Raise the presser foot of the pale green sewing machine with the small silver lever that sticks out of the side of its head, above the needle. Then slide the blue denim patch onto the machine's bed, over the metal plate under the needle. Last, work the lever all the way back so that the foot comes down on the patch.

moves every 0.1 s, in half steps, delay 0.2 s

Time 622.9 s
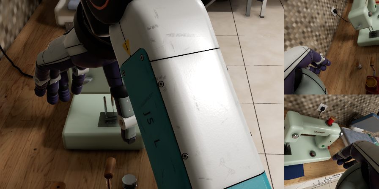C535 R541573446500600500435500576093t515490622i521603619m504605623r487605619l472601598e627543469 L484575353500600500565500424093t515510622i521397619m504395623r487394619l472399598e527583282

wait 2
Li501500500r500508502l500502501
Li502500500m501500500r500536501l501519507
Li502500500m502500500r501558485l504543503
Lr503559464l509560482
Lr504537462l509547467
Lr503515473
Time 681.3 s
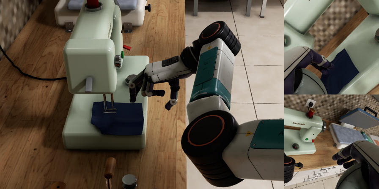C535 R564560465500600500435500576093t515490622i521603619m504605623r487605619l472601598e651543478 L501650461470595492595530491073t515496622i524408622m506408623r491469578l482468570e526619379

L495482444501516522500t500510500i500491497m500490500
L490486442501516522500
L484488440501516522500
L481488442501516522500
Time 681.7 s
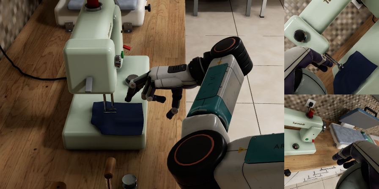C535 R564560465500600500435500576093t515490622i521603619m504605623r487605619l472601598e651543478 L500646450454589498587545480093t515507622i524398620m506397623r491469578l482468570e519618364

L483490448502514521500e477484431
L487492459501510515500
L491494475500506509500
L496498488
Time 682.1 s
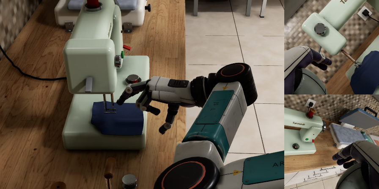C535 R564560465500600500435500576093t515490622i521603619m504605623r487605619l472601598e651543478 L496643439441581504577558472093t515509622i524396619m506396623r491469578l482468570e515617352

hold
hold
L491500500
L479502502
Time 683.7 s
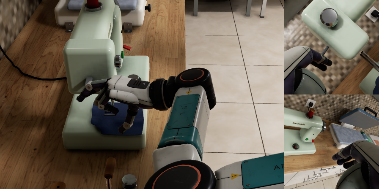C535 R564560465500600500435500576093t515490622i521603619m504605623r487605619l472601598e651543478 L475638439437578506573561470093t515509622i524398620m505396623r491469578l482468570e511610346

L512496498
L524500494
L536506492
L543508491
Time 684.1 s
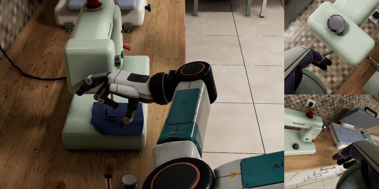C535 R564560465500600500435500576093t515490622i521603619m504605623r487605619l472601598e651543478 L475636439438578506573561470093t515509622i524397619m506395623r491469578l482468570e511610346

L535508493
L522506495
L510502497
hold
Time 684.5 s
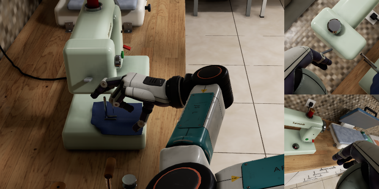C535 R564560465500600500435500576093t515490622i521603619m504605623r487605619l472601598e651543478 L483638437437578507573561470093t515509622i524397619m507395623r491469578l482468570e512612345

hold
L513494495
L528488492
L550482487e497494504
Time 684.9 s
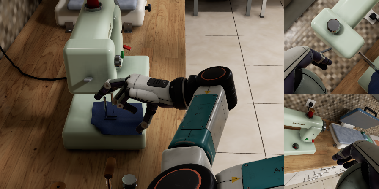C535 R564560465500600500435500576093t515490622i521603619m504605623r487605619l472601598e651543478 L484638437438578506573561470093t515509622i524397619m507395623r491469578l482468570e512612345

L568474482499500498500
L573462479498500496500
L568456479499498494500
L549462485499498494500
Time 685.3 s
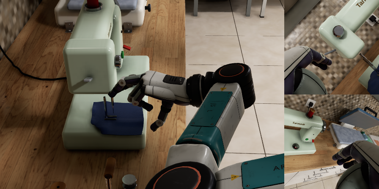C535 R564560465500600500435500576093t515490622i521603619m504605623r487605619l472601598e651543478 L496633434438578507574561470093t515509622i524397619m507395623r491469578l482468570e512612347

L530472493499500494500e507510512
L523476497499500494500e522546511
L526476502500502496500e555604518
L521480493500500496500e579628521
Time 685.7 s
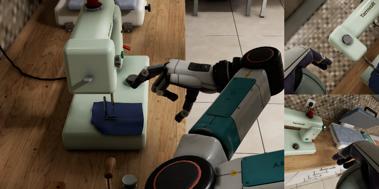C535 R564560465500600500435500576093t515490622i521603619m504605623r487605619l472601598e651543478 L506626431441581506576558470093t515509622i524397619m507395623r491468578l482468570e512612349

L516482487500496496500e574602524
L527468488500496496500e594596552
L543452486501498493500e629598585
L550446483499498489500e648578607
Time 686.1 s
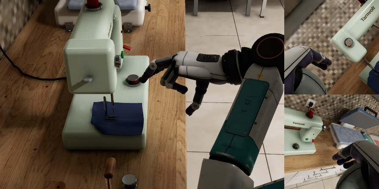C535 R564560465500600500435500576093t515490622i521603619m504605623r487605619l472601598e651543478 L510622430445583506579554470093t515509622i524397619m507395623r491468578l482468570e526634353

L553442481499496489500e648542621
L548450484499496489500e625510608
L535462488499498494500e585494575
L521476493499498498500e548492543
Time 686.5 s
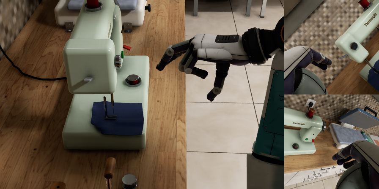C535 R564560465500600500435500576093t515490622i521603619m504605623r487605619l472601598e651543478 L520611426452588505583547471093t515509622i524397619m507395623r491468578l482468570e555650375

Le519496519
L502496499500500500500
hold
hold
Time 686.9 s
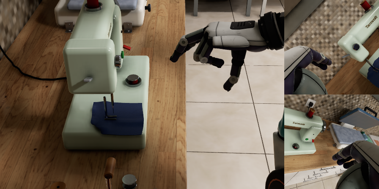C535 R564560465500600500435500576093t515490622i521603619m504605623r487605619l472601598e651543478 L526606425455589504585544472093t515509622i524397619m507395623r491468578l482468570e568649386

hold
hold
hold
hold
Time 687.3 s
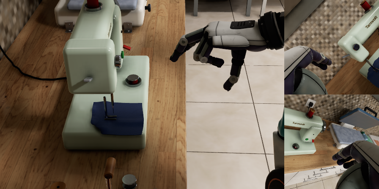C535 R564560465500600500435500576093t515490622i521603619m504605623r487605619l472601598e651543478 L526606425455589505585544472093t515509622i524397619m507395623r491468578l482468570e568649386

hold
hold
hold
hold
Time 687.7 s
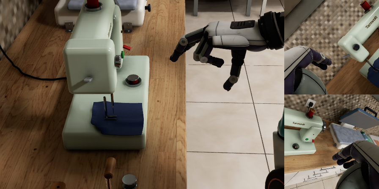C535 R564560465500600500435500576093t515490622i521603619m504605623r487605619l472601598e651543478 L526606425455589505585544472093t515509622i524397619m507395623r491468578l482468570e568649386

done
